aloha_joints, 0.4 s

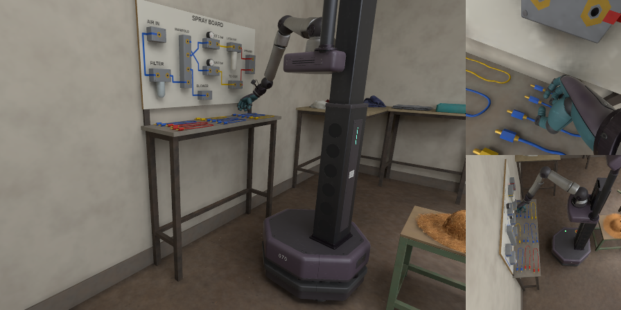R joints 25 76 6 78 -92 -30 75, 620 -65 809, -5 39 -92, 99 12 0, 9, tips 17 30 106, 18 65 107, 6 43 74, -10 40 66, -21 39 60. Torso joints 812. Base. Camera -670 1207 996, 71 -66 -25, -67 -74 2
[0.441, 1.334, 0.112, 1.369, -1.607, -0.518, 1.303, 0.10, 0.017, 0.030, 0.106, 0.018, 0.065, 0.107, 0.006, 0.043, 0.074, -0.010, 0.040, 0.066, -0.021, 0.039, 0.060, 0.812, 0.000, 0.000, 0.000]

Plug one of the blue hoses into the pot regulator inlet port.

[0.440, 1.396, 0.123, 1.329, -1.571, -0.504, 1.246, 0.10, 0.017, 0.029, 0.106, 0.018, 0.065, 0.108, 0.006, 0.044, 0.075, -0.010, 0.040, 0.067, -0.020, 0.039, 0.060, 0.812, 0.000, 0.000, 0.000]
